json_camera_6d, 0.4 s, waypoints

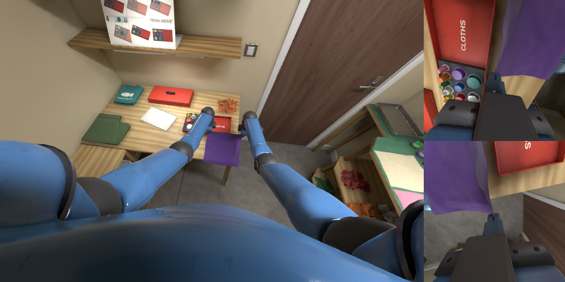R 214 -42 982, 2 39 92, 13 -92 38, 2. L -18 -71 998, 2 38 93, -14 92 -37, 2. Base. Camera 936, 0 -51 -86
{"right": {"position": [0.214, -0.042, 0.982], "rotation": [-0.991, -0.111, 0.070, 0.129, -0.916, 0.380], "gripper": 0.002}, "left": {"position": [-0.018, -0.071, 0.998], "rotation": [0.990, 0.118, -0.072, -0.136, 0.918, -0.371], "gripper": 0.002}, "base": [0.000, 0.000, 0.000]}

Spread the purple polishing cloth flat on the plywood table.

{"right": {"position": [0.219, -0.049, 0.987], "rotation": [-0.991, -0.111, 0.070, 0.129, -0.916, 0.381], "gripper": 0.000}, "left": {"position": [-0.014, -0.078, 1.003], "rotation": [0.990, 0.118, -0.072, -0.136, 0.918, -0.371], "gripper": 0.000}, "base": [0.000, 0.000, 0.000]}
